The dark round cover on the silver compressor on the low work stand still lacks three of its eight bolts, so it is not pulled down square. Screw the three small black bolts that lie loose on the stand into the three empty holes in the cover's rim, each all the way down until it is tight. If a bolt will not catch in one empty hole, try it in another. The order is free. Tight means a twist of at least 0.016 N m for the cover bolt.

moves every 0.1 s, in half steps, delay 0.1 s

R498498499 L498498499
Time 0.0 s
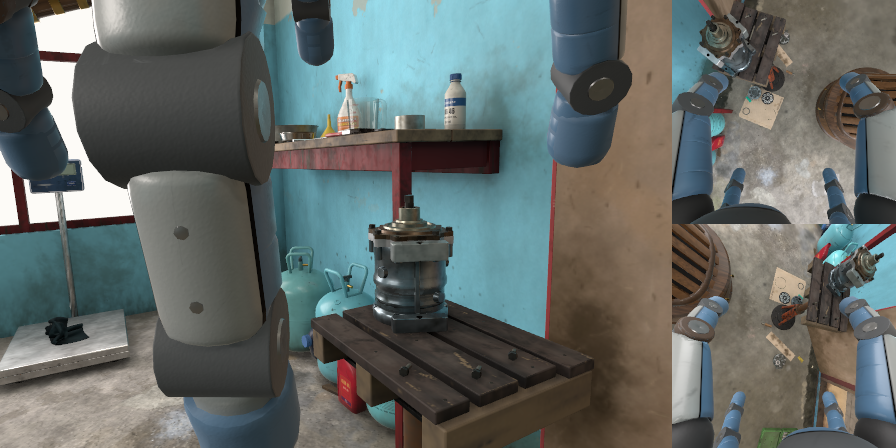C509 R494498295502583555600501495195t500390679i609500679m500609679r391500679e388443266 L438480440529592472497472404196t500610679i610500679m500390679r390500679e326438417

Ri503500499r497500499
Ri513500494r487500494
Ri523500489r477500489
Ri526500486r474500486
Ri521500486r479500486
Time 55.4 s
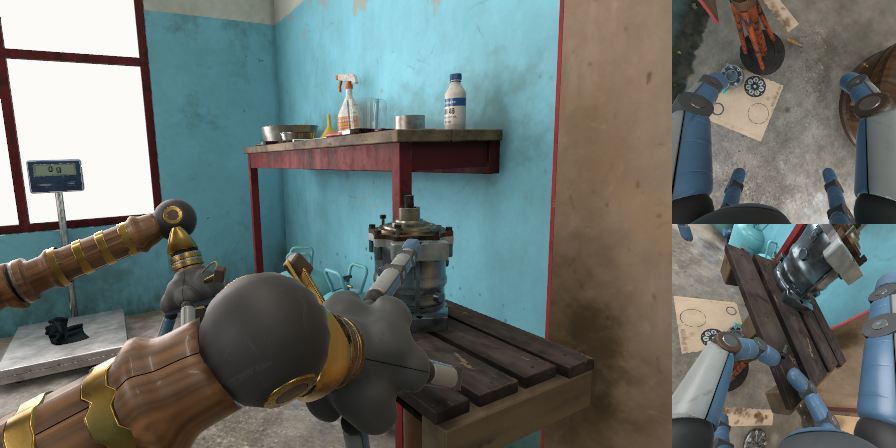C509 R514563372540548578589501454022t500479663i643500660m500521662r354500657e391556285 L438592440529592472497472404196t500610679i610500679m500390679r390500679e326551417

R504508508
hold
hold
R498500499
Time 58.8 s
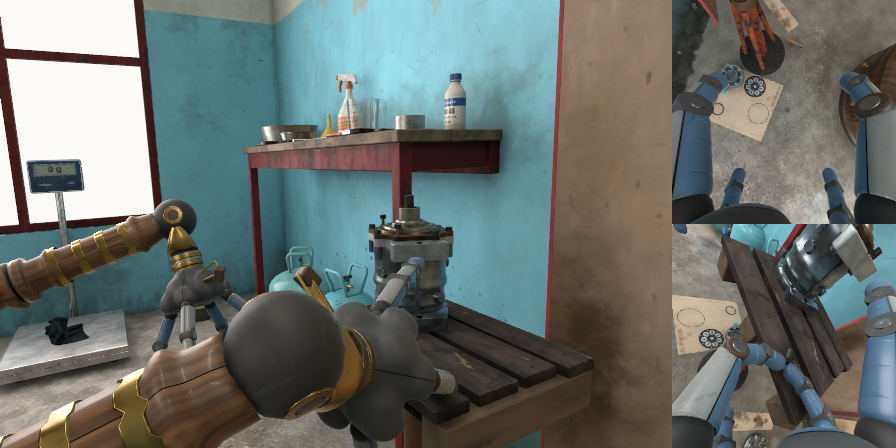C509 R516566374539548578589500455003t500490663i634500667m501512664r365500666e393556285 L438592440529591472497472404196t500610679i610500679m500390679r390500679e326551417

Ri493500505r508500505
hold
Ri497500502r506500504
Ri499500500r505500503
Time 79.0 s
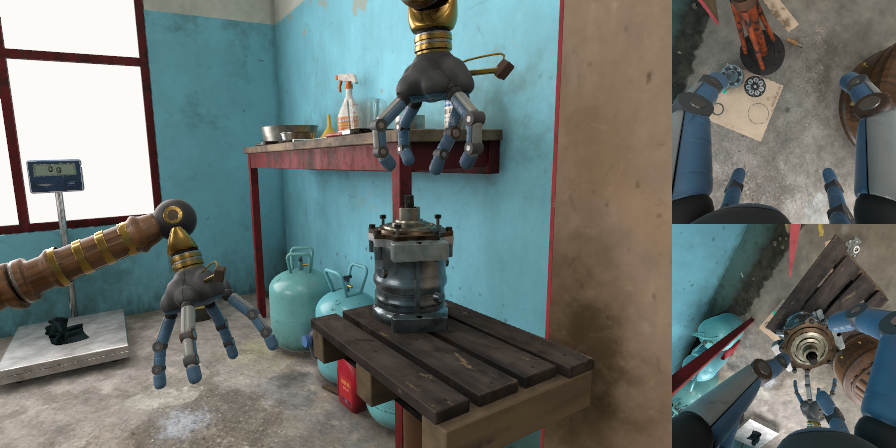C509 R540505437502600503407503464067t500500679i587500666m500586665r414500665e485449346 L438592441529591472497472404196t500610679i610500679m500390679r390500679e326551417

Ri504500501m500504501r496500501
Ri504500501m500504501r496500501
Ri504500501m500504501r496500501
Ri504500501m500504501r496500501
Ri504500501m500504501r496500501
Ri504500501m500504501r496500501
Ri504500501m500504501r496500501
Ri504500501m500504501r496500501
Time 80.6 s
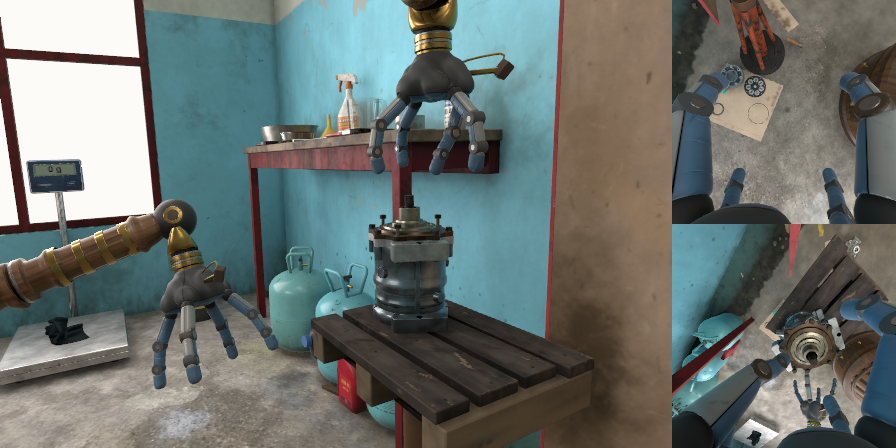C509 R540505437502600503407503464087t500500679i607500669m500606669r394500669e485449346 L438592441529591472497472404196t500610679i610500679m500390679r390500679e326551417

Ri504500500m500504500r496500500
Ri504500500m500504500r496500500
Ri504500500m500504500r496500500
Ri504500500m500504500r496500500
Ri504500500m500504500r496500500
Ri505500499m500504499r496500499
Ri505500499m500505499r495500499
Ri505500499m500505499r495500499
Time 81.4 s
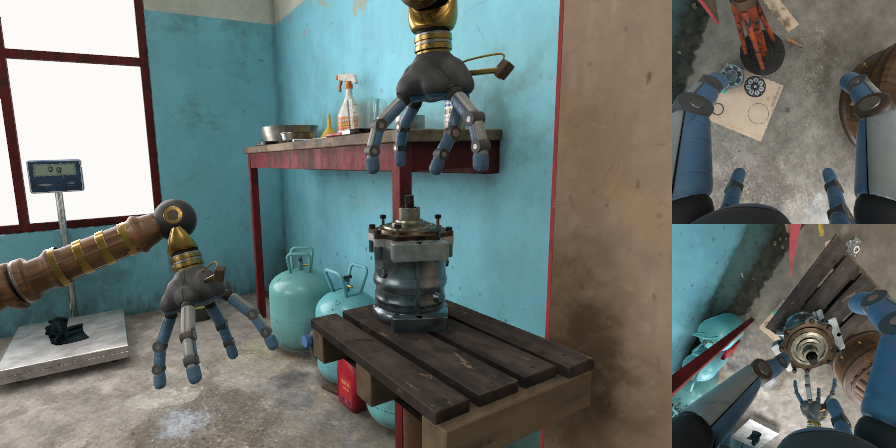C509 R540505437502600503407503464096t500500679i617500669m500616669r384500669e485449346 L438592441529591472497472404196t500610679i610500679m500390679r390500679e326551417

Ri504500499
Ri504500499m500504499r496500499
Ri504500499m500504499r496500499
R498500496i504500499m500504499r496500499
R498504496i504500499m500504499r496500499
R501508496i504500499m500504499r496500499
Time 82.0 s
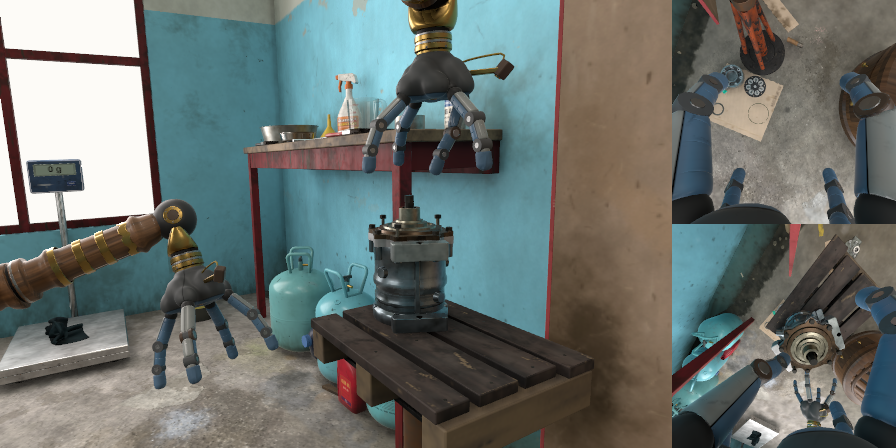C509 R540505437502600503407503464104t500500679i625500667m500623667r377500667e485449346 L438592441529591472497472404196t500610679i610500679m500390679r390500679e326551417

R501512496i504500499m500504499r496500499
R500518494i504500498m500504499r496500499
R501522493501500498500i505500498m500504498r496500498
R502524494m500504498r496500498
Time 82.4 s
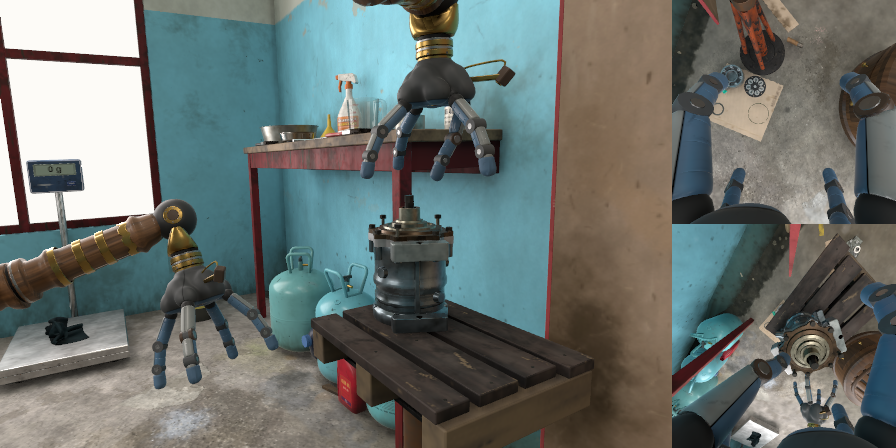C509 R540508436502600503407503464109t500500679i630500665m500628666r371500666e485451345 L438592441529591472497472404196t500610679i610500679m500390679r390500679e326551417

R502524494i504500498m500504498r496500498
R502520494i504500498m500504498r496500498e497506500
R501516493i504500498m500504498r496500498e500500503
R500510494i504500498m500504498r496500498
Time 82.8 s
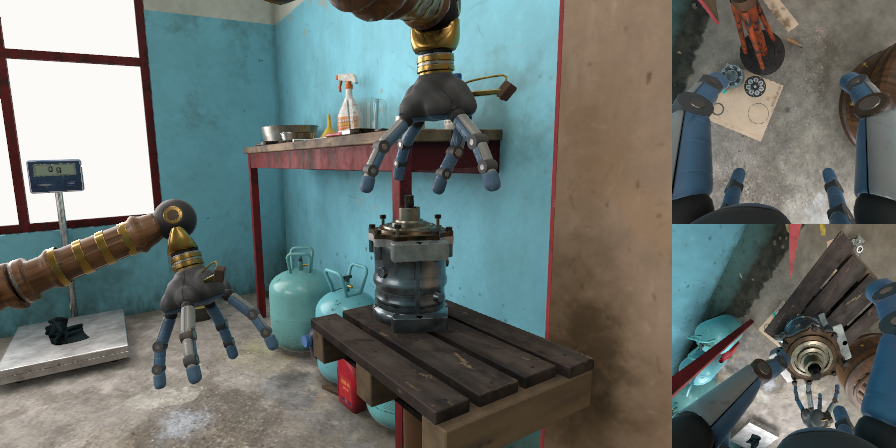C509 R541514436503600503407504464113t500500679i635500663m500632664r368500664e485454344 L438592441529591472497472404196t500610679i610500679m500390679r390500679e326551417

R500506497i504500498m500504498r496500498
Rm500504498r496500498
R498500496m500504498r496500498
Rm500503498
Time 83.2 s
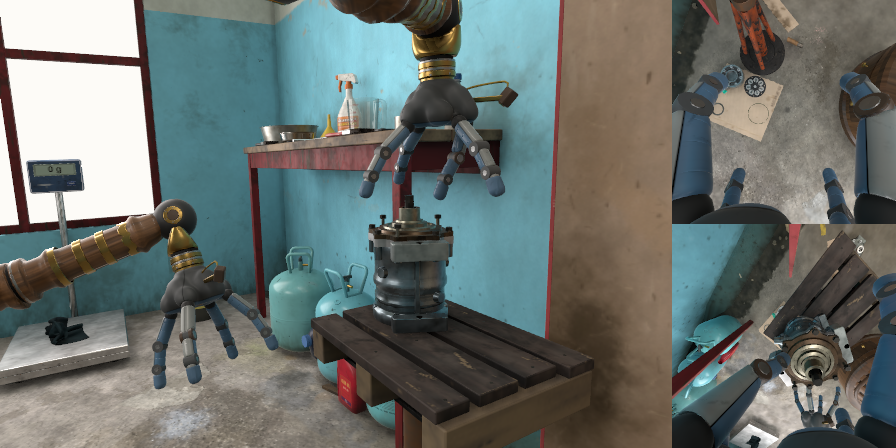C509 R541516435503600503407504464117t500500679i640500660m500637662r363500662e486454343 L438592441529591472497472404196t500610679i610500679m500390679r390500679e326551417

Rm500502499
hold
R496508499
R494522498
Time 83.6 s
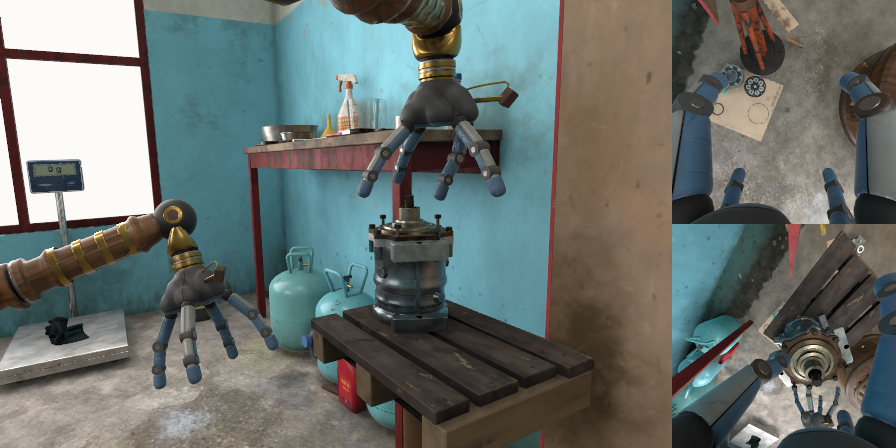C509 R541516435503600503407504464121t500500679i641500660m500640660r360500661e486455343 L438592441529591472497472404196t500610679i610500679m500390679r390500679e326551417

R495526496
R498516496
R497510497
R497512497501502498500
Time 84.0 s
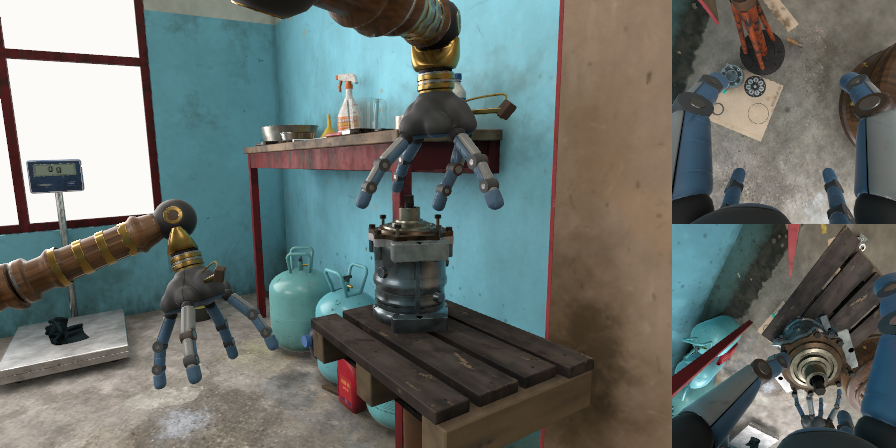C509 R541520435503600503407504464121t500500679i641500660m500640660r360500661e486457343 L438592441529591472497472404196t500610679i610500679m500390679r390500679e326551417

R500508497500532500500
R500502497502572501500
R497502497503592503500
R498502496505596504500
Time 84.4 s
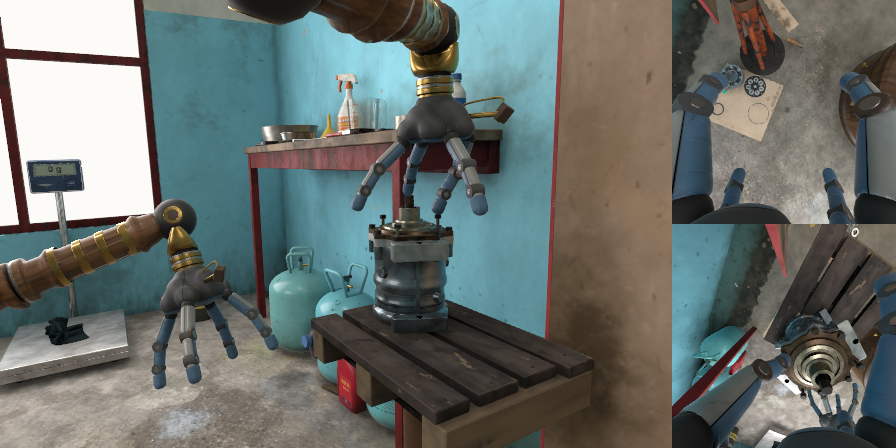C509 R541522435504600503402504480120t500501678i641500660m500640660r360500661e485459343 L438592441529591472497472404196t500610679i610500679m500390679r390500679e326551417

R498502496503596505500
R498502496502596504500
R497502497502596504500
R497502497503596503500
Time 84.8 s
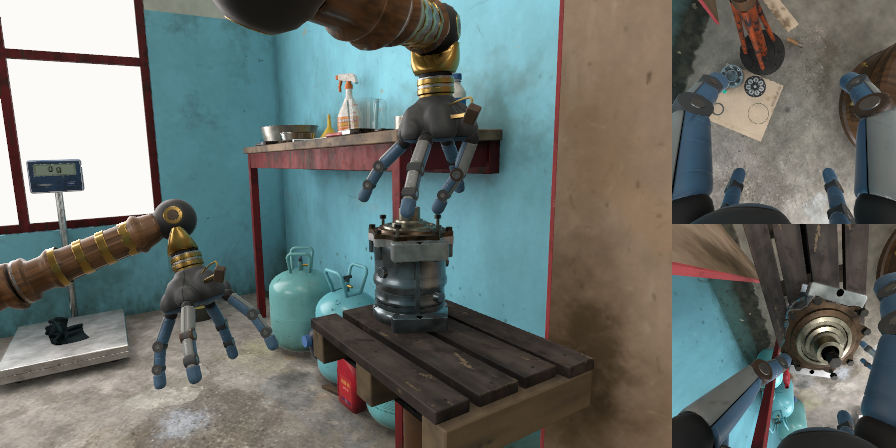C509 R541522435503600503419501558120t500501678i641500660m500640660r360500661e484460344 L438592441529591472497472404196t500610679i610500679m500390679r390500679e326551417

R497502497503596503500
R497502497502596504500
R497502497502596504500
R498502496503598503500e496500507
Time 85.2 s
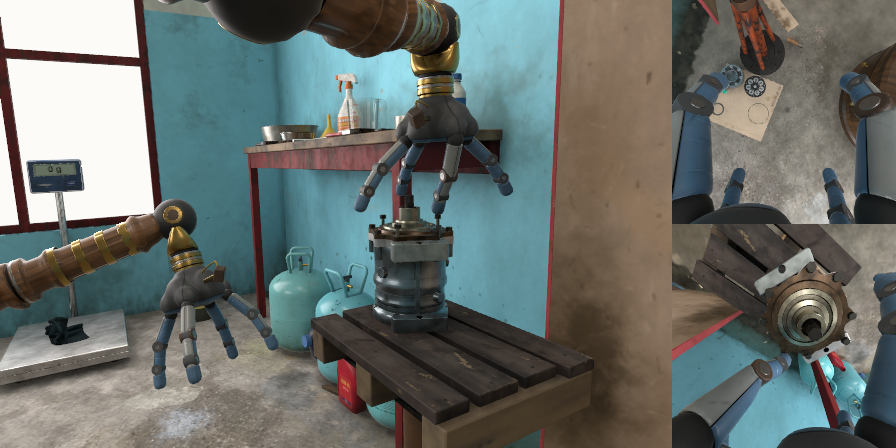C509 R541522435503600502479498598120t500501678i641500660m500640660r360500661e483461346 L438592440529592472497472404196t500610679i610500679m500390679r390500679e326551417

R498502496503596503500
R498502496503596503500
R497502497503596503500
R497502497505596504500
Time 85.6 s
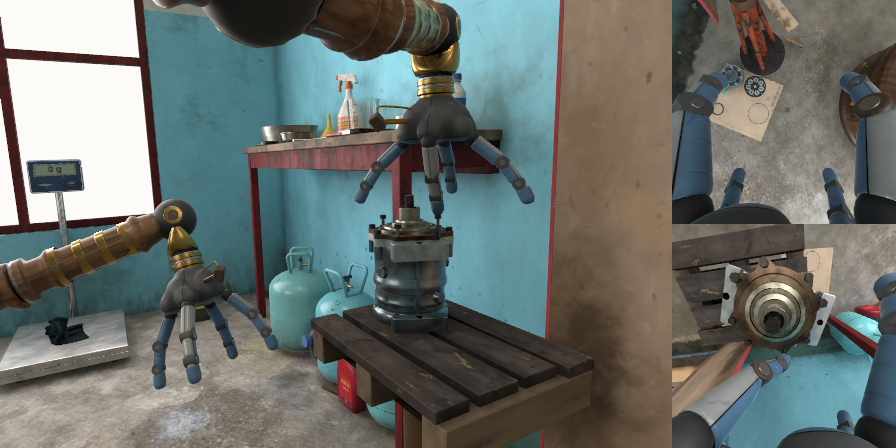C509 R541522435503600502541497591119t500502678i641500660m500640660r360500661e483462346 L438592441529591472497472404196t500610679i610500679m500390679r390500679e326552417

R497502497505596504500
R498502496503596503500
R497502497502596504500e492496509
R497502497502596504500
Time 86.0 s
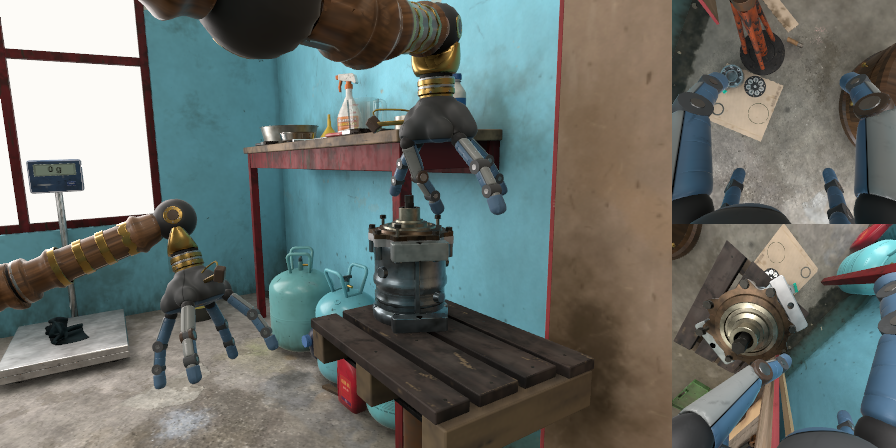C509 R541522435503600503595497531118t500502677i641500660m500640660r360500661e482465346 L438592441529591472497472404196t500610679i610500679m500390679r390500679e326552417

R498500496503596503500
R498500496503596503500
R498502496505596504500
R497502497503596503500
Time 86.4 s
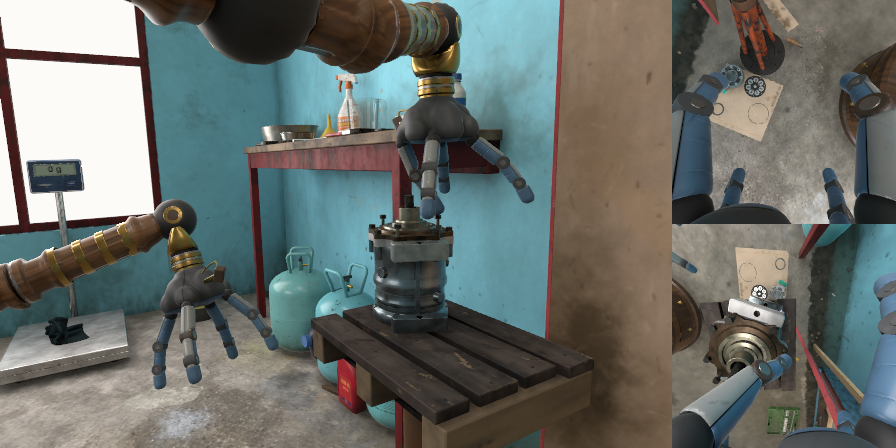C509 R541522435503600503595499468118t500502677i641500660m500640660r360500661e481466347 L438592441529591472497472404196t500610679i610500679m500390679r390500679e326552417

R497500497503596503500e496500507
R497502497503596503500
R498502496503578503500
R497502497502540501500
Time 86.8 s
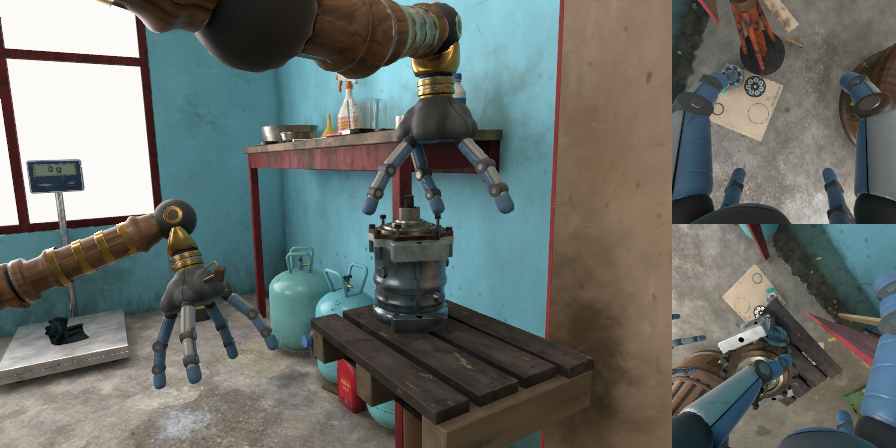C509 R541522435503600503541502409118t500503677i641500660m500640660r360500661e480467347 L438592441529591472497472404196t500610679i610500679m500390679r390500679e326551417

hold
hold
hold
R497494497
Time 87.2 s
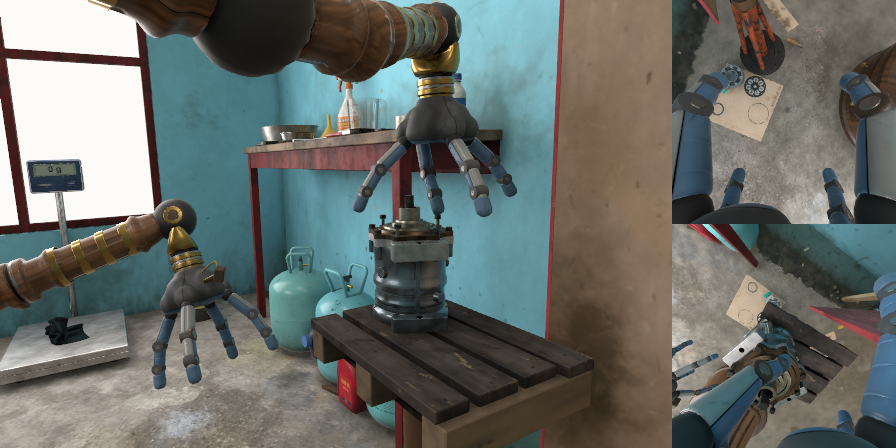C509 R541522435503600504524503403118t500503677i641500660m500640660r360500661e480468348 L438592441529591472497472404196t500610679i610500679m500390679r390500679e326551417

R497488497500492500500
R500488497498458499500
R500494497498424499500
R498496496497408497500
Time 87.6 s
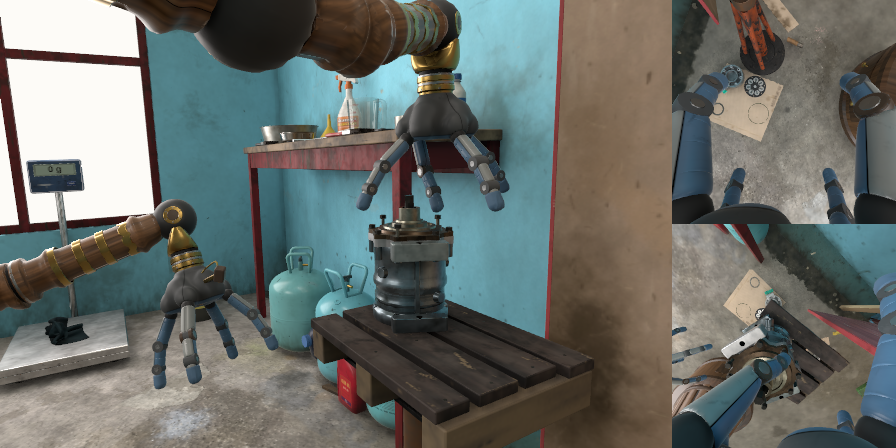C509 R541521435503600503544502410120t500500678i641500660m500640660r360500661e480467348 L438592441529591472497472404196t500610679i610500679m500390679r390500679e326551417

R497496497498404496500
R498496499500404497500
R500498497498406499500e503478503
R500498494497406497500
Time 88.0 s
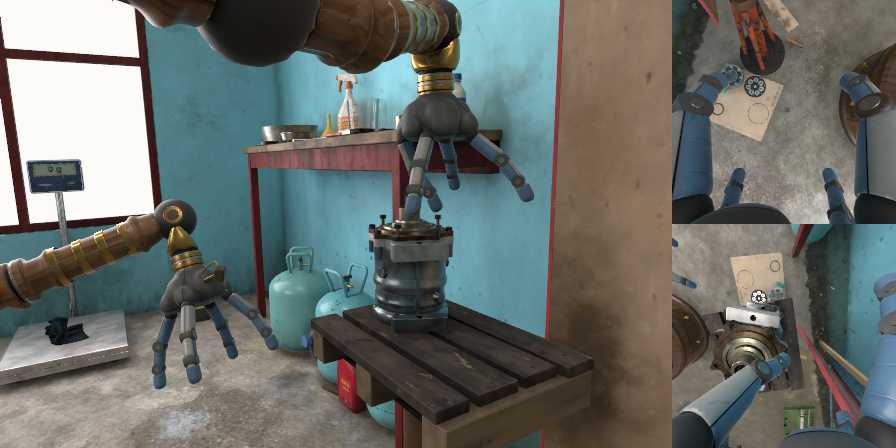C509 R541521436502600504593499463121t500500678i641500660m500640660r360500661e481466347 L438592441529591472497472404196t500610679i610500679m500390679r390500679e326551417

R498498496497404497500e504478498
R497498497498404496500e514468493
R500496497498406496500e514460493
R500496494498406499500
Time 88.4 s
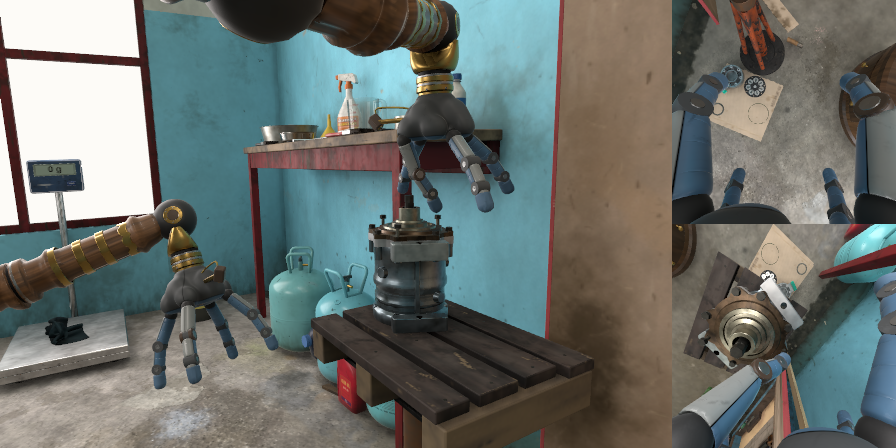C509 R541521436503600503593496535121t500500678i641500660m500640660r360500661e483461345 L438592441529591472497472404196t500610679i610500679m500390679r390500679e326552417

R498498496498406499500
R500496497497406497500
R498498496497406497500e497486510
R497498497497406497500
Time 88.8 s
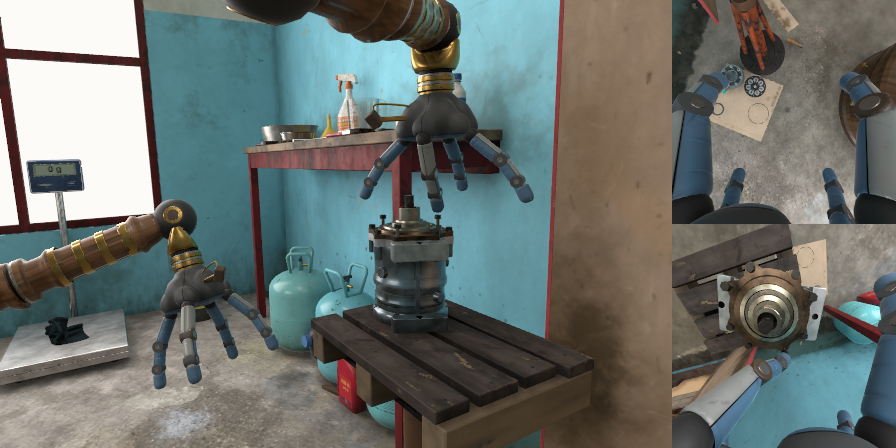C509 R541521435503600502546497589121t500500678i641500660m500640660r360500661e485458344 L438592441529591472497472404196t500610679i610500679m500390679r390500679e326552417

R498498496497406497500
R500498497497406497500
R500498497498404496500
R497498497500404497500
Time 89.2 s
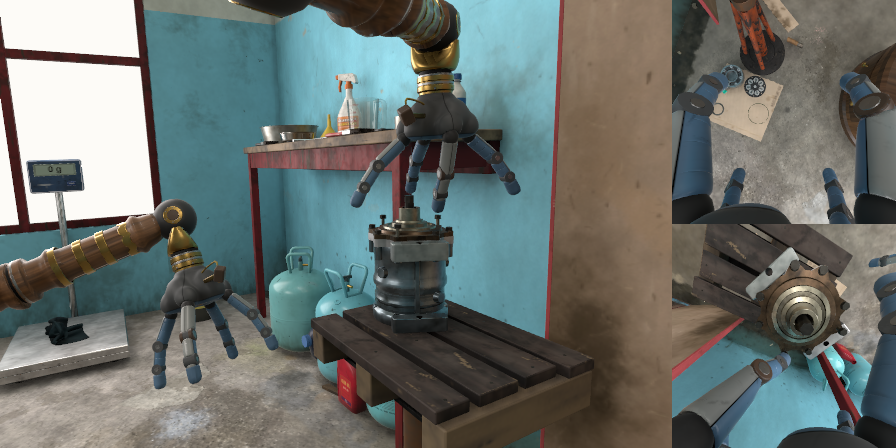C509 R541521435503600502475499597121t500500678i641500660m500640660r360500661e485457344 L438592441529591472497472404196t500610679i610500679m500390679r390500679e326552417

R498498496497406497500e497488503
R497498497497406497500
R498496499498406496500
R497498497498406496500
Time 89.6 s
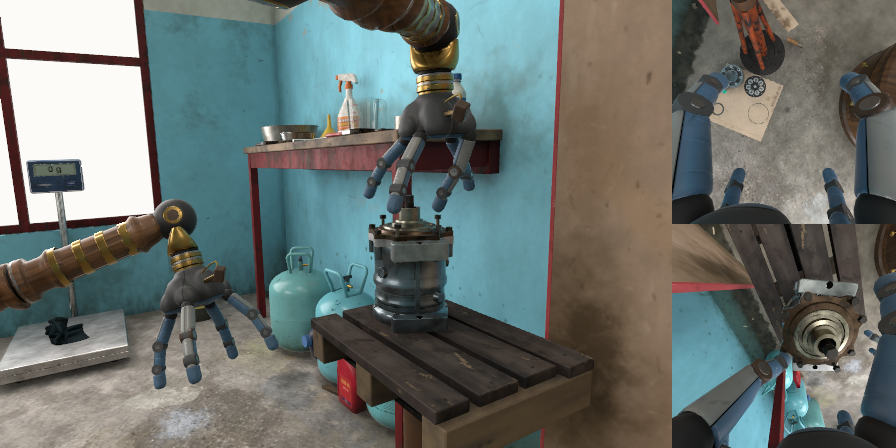C509 R541521435503600503417501555121t500500678i641500660m500640660r360500661e486455343 L438592441529591472497472404196t500610679i610500679m500390679r390500679e326552417

R498498496497404497500
R498498496497404497500
R497498497497406497500e496490505
R497504497500432497500
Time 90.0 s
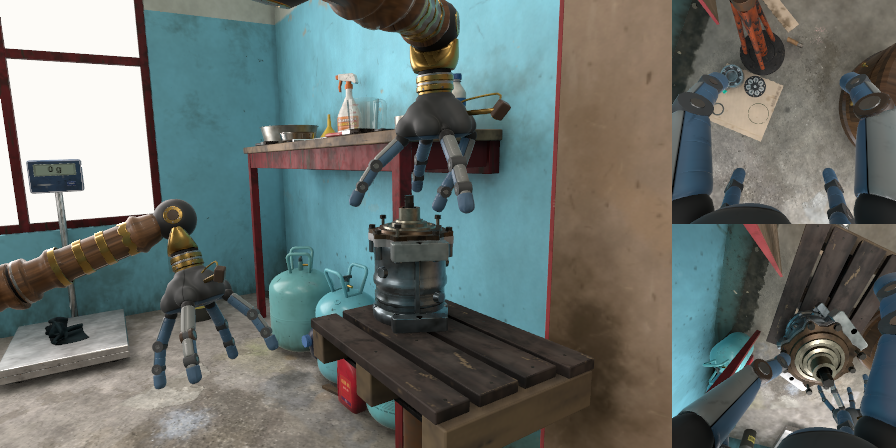C509 R541521435503600503401504485121t500500678i641500660m500640660r360500661e486455342 L438592441529591472497472404196t500610679i610500679m500390679r390500679e326552417

R500508497501470498500
R501510496502520501500
R500504497503566503500e494498513
R498504496502592504500
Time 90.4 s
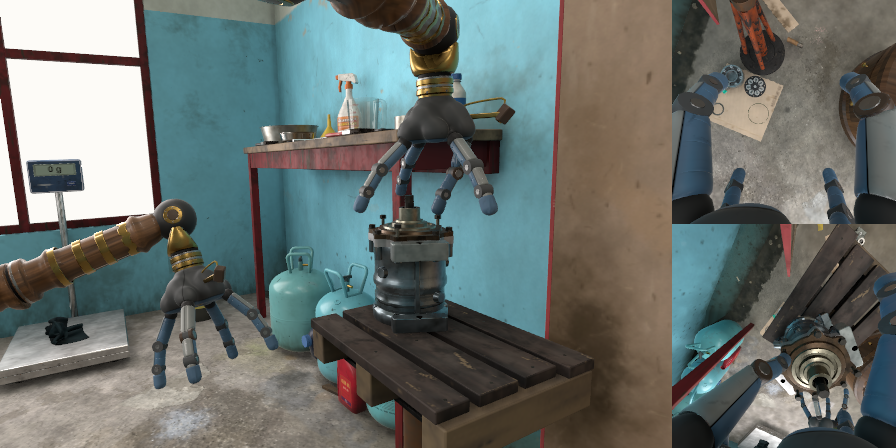C509 R541522435503600503403504477119t500501678i641500660m500640660r360500661e487455342 L438592441529591472497472404196t500610679i610500679m500390679r390500679e326552417

R498504496502598504500
R498504496503598503500
R497504497503598503500
R497504497502598504500e490502512
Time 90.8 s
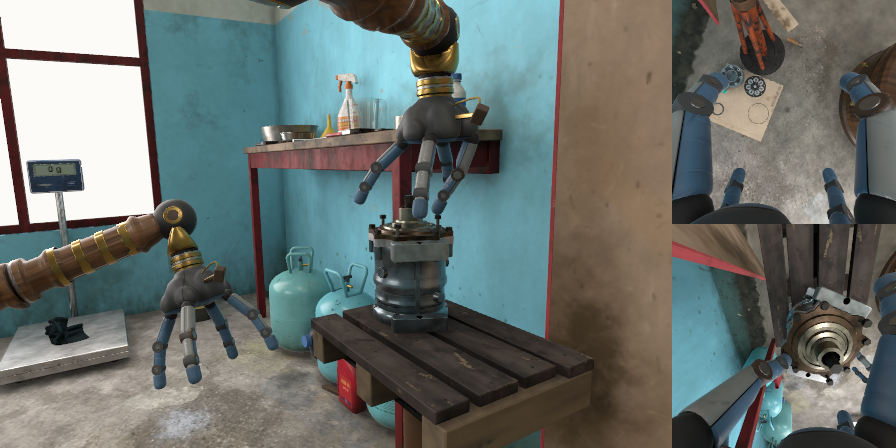C509 R541522435504600503412502547119t500502678i641500660m500640660r360500661e486455343 L438592441529591472497472404196t500610679i610500679m500390679r390500679e326551417

R497504497502596504500 Le503502503
R498504496503596503500
R497502497503598503500
R498504496505598504500
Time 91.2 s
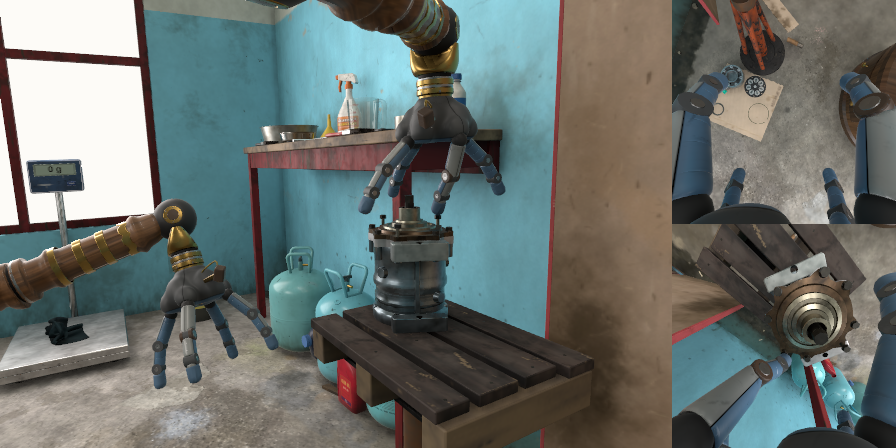C509 R541522435503600502458499591119t500502678i641500660m500640660r360500661e486455343 L438592441529591472497472404196t500610679i610500679m500390679r390500679e326552417

R497504497505596504500
R498504496502596504500
R497504497502596504500
R497502497503598503500e496502505
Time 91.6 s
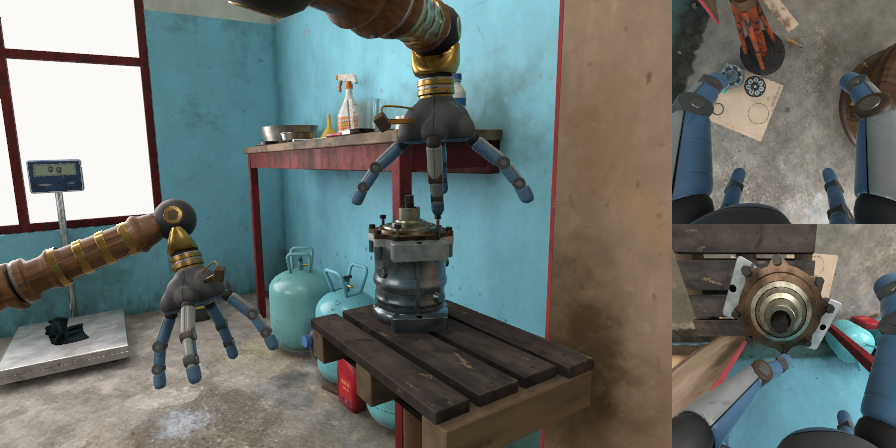C509 R541522435503600503529497596119t500502677i641500660m500640660r360500661e485457344 L438592441529591472497472404196t500610679i610500679m500390679r390500679e326552417

R498502496503598503500
R498502496503596503500
R498502496505596504500
R498502496505596504500
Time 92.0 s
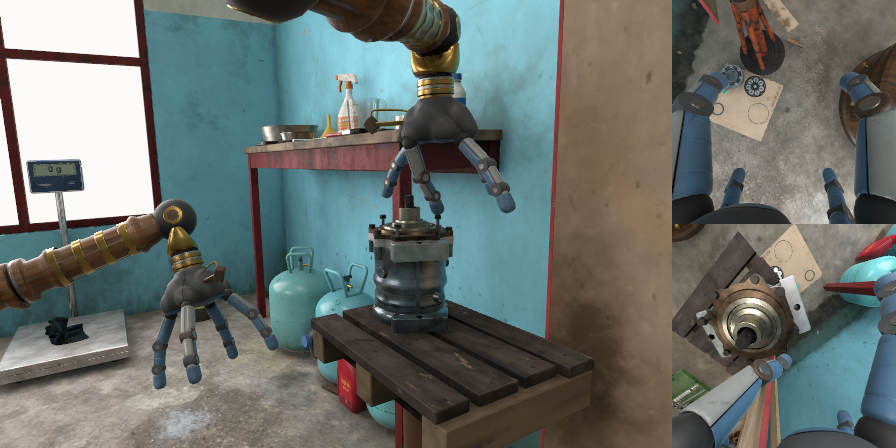C509 R541522435503600503590496543119t500502677i641500660m500640660r360500661e485458344 L438592441529591472497472404196t500610679i610500679m500390679r390500679e326551417

R498502496502596504500e491502508
R497502497502598504500
R498502496503598503500
R498502496503596503500
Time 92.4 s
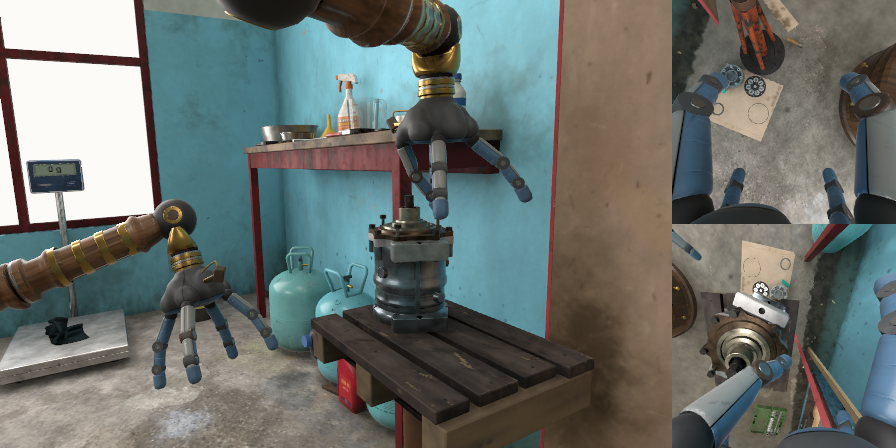C509 R541522435502600503596499471118t500503677i641500660m500640660r360500661e484459344 L438592441529591472497472404196t500610679i610500679m500390679r390500679e326552417

R498502496503596503500e496502505
R497502497503596503500
R497502497503596503500
R497502497503584503500
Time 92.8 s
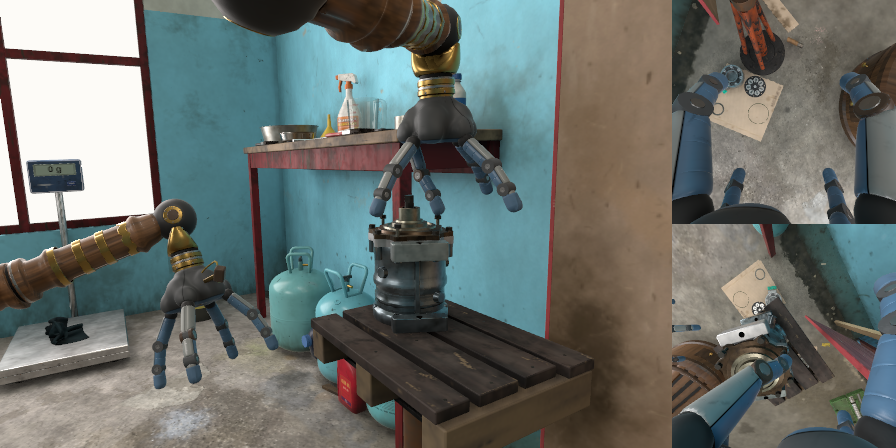C509 R541522435503600503552501415118t500503677i641500660m500640660r360500661e484460344 L438592441529591472497472404196t500610679i610500679m500390679r390500679e326551417

R497502497502548501500
R497502497502516501500
hold
hold
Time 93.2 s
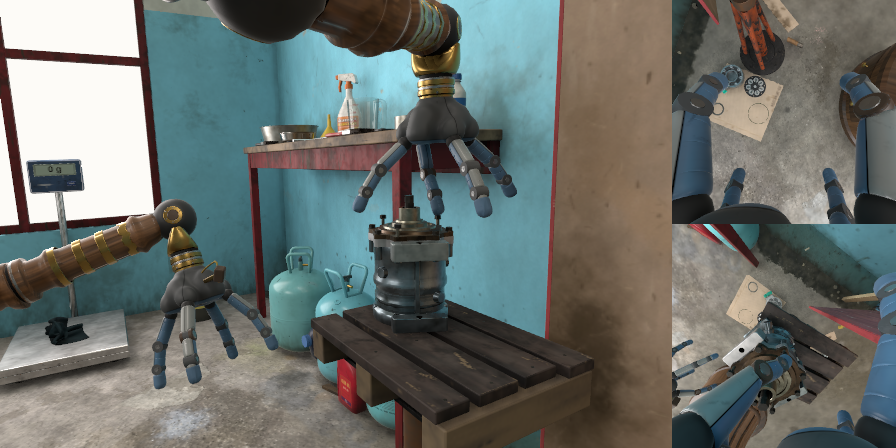C509 R541522435503600504524503403118t500503677i641500660m500640660r360500661e484462344 L438592441529591472497472404196t500610679i610500679m500390679r390500679e326551417

R497494497
R497488497500492500500e499486504
R497490497498460499500e500478506
R498492496498424496500
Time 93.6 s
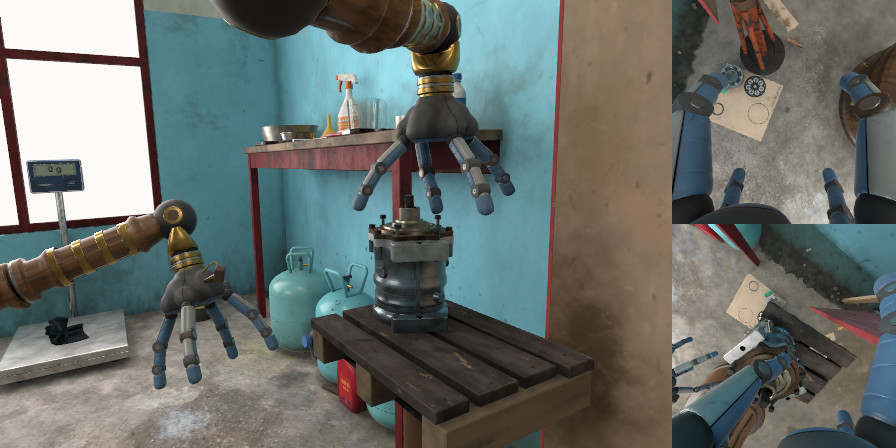C509 R541521435503600504530503405120t500500678i641500660m500640660r360500661e484461344 L438592441529591472497472404196t500610679i610500679m500390679r390500679e326551417

R501496496498406496500
R500498497498404499500
R497498497497406497500
R498498496497406497500
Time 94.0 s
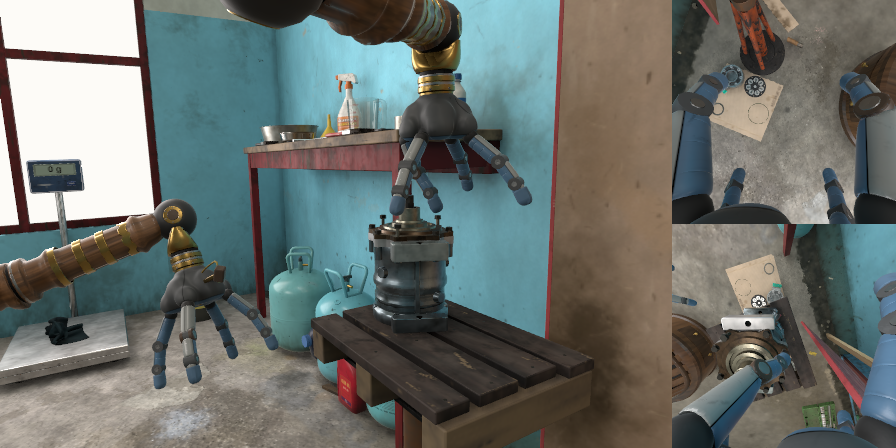C509 R541521435502600504580500439121t500500678i641500660m500640660r360500661e485459343 L438592441529591472497472404196t500610679i610500679m500390679r390500679e326552417

R500498497497404497500e494486508
R498498499498404496500
R498496496498406496500
R498496496497406497500
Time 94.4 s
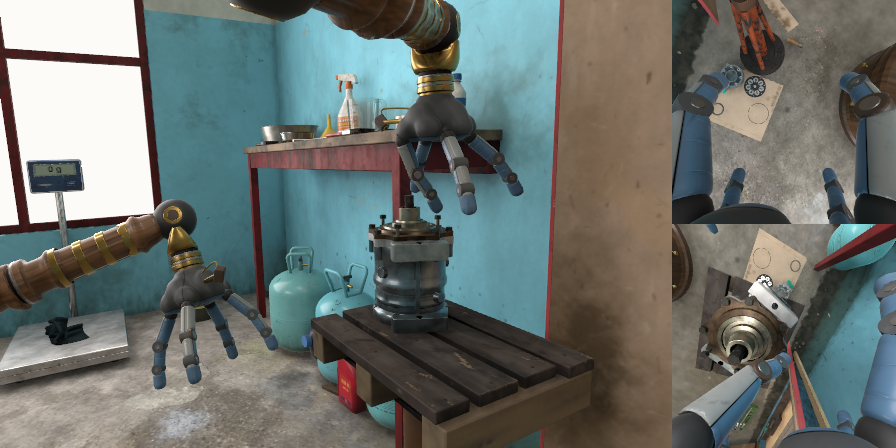C509 R541521435503600503598497517121t500500678i641500660m500640660r360500661e485458343 L438592441529591472497472404196t500610679i610500679m500390679r390500679e326552417

R498498496497406497500
R497498497497406497500e494488510
R500498497497406497500
R500498497497404497500
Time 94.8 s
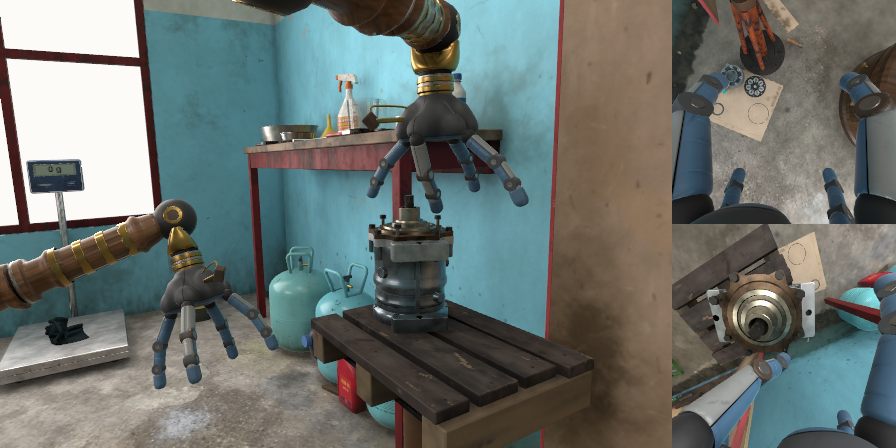C509 R541521435503600502562496579121t500500678i641500660m500640660r360500661e486457343 L438592441529591472497472404196t500610679i610500679m500390679r390500679e326552417

R497500497497404497500
R497498497498406496500
R498498496498406496500e500494503
R500498494497406497500
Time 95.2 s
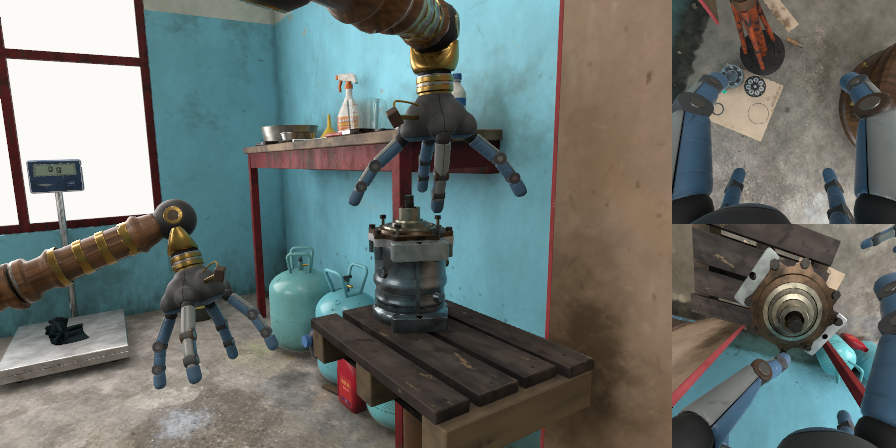C509 R541521435503600503493498600121t500500678i641500660m500640660r360500661e486456343 L438592441529591472497472404196t500610679i610500679m500390679r390500679e326552417

R500496497497406497500
R497498497497406497500
R497498497498406496500e500494503
R498498496498404496500
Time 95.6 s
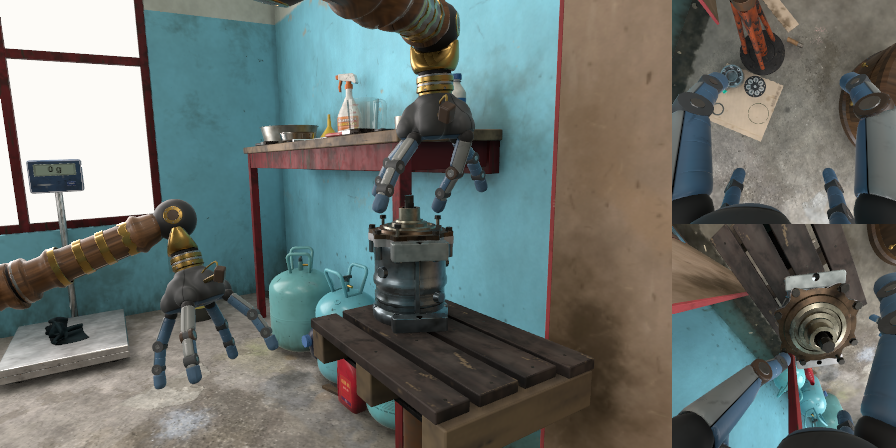C509 R541521435503600502435500576121t500500678i641500660m500640660r360500661e486455343 L438592441529591472497472404196t500610679i610500679m500390679r390500679e326551417

R500498497498404496500
R498498499497406497500
R497498497497406497500
R497498497500406497500e502494501
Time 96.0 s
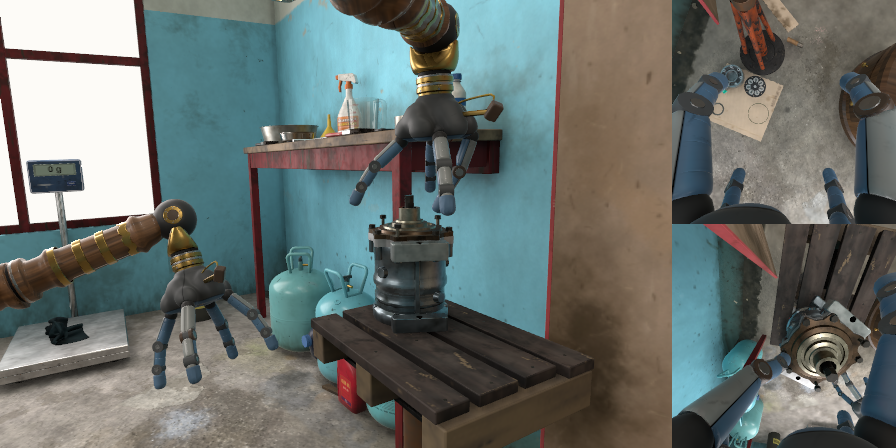C509 R541521435503600502400503504121t500500678i641500660m500640660r360500661e486454343 L438592441529591472497472404196t500610679i610500679m500390679r390500679e326551417

R500502497500430497500
R501508496498470499500
R498510496502520501500
R497504497503566503500
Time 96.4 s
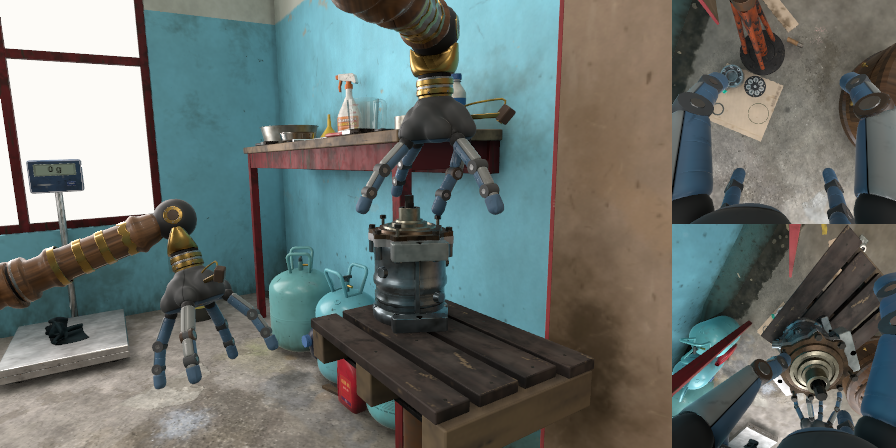C509 R541522435503600503406504465120t500501678i641500660m500640660r360500661e487454342 L438592441529591472497472404196t500610679i610500679m500390679r390500679e326551417

R497504497503592503500
R497504497502598504500
R497504497502598504500
R497504497503598503500
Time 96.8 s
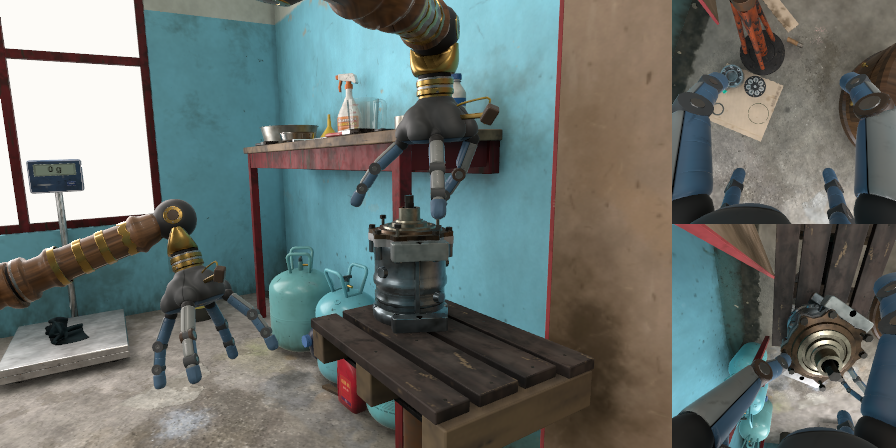C509 R541522435503600503402503522119t500501678i641500660m500640660r360500661e486455343 L438592441529591472497472404196t500610679i610500679m500390679r390500679e326551417

R498504496503598503500
R498504496503596503500
R497504497503596503500
R497504497503598505500
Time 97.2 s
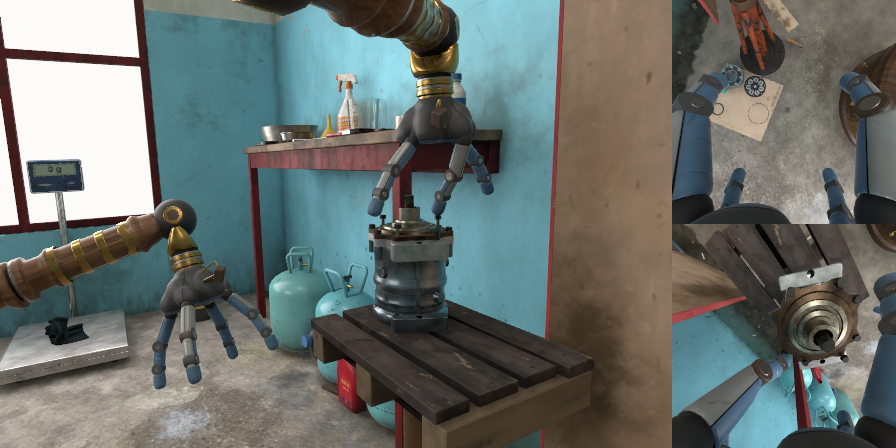C509 R541522435504600502449500586119t500502678i641500660m500640660r360500661e485457343 L438592441529591472497472404196t500610679i610500679m500390679r390500679e326551417

R497504497503598505500
R498504496503596503500
R497504497503596503500
R497504497503598503500e496500507
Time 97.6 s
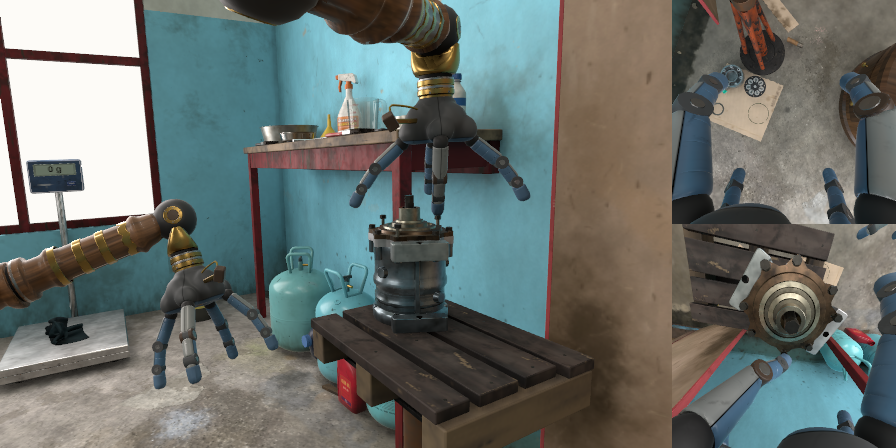C509 R541522435503600503520497598119t500502678i641500660m500640660r360500661e485458344 L438592441529591472497472404196t500610679i610500679m500390679r390500679e326551417

R498504496502598504500
R498502496503596503500
R498502496503596503500
R498502496505598504500
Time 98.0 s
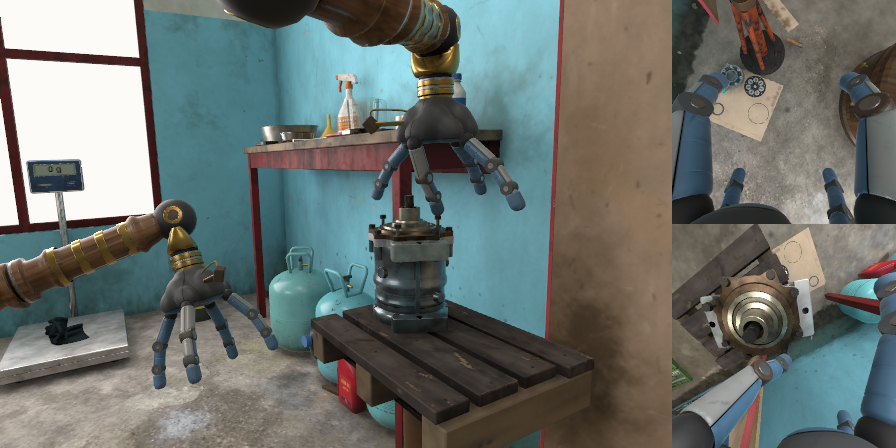C509 R541522435503600503581496559118t500502677i641500660m500640660r360500661e484459344 L438592441529591472497472404196t500610679i610500679m500390679r390500679e326551417

R498502496505598504500
R497502497502596504500
R497502497502596504500e492500509
R497502497503598503500
